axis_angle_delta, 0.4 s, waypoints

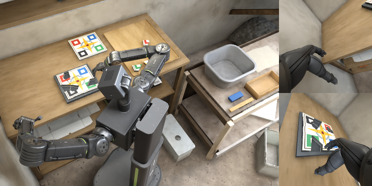R 408 -294 68, 0 1 -100, 94 34 0, 71, tips 13 -2 104, 20 82 106, 5 83 105, -8 34 56, -18 32 50. L 518 269 111, 0 -1 -100, -98 18 0, 79, tips 13 7 104, 20 -85 106, 5 -85 105, -8 -34 55, -18 -33 50. Base. Camera -333 649 1492, 25 -54 -80, -87 -50 6

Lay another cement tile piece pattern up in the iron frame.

right position: -5.1 -12.0 0.0; rotation: -0.02 0.01 -1.00 34.8; gripper: 7.1; thumb: 0.0 -0.1 0.1; index: 0.0 -0.1 0.0; middle: 0.0 -0.2 0.0; ring: 0.0 0.0 0.0; little: 0.0 0.0 -0.1
left position: 0.0 0.0 0.0; rotation: 0.98 -0.06 0.18 0.1; gripper: 7.9; thumb: 0.0 0.1 0.0; index: 0.0 0.1 0.0; middle: 0.0 0.0 0.0; ring: 0.0 0.0 0.0; little: -0.1 0.0 -0.1
